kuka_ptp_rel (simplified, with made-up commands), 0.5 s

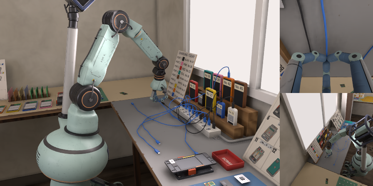R joints -12 13 114 16 41 -146, 402 146 31, 1 22 -97, -83 54 12, 4, tips 0 -9 132, 8 6 131, -10 6 130. Torso joints 177. Base. Camera -208 -1157 515, 34 89 -29, 93 -37 -4

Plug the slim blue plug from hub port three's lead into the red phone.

PTP_REL {A1 -0.09, A2 -1.02, A3 -0.40, A4 -0.44, A5 1.35, A6 0.66}
GRIP(0.6)
SET_index({index_x -1.1, index_y -0.9, index_z -0.2})
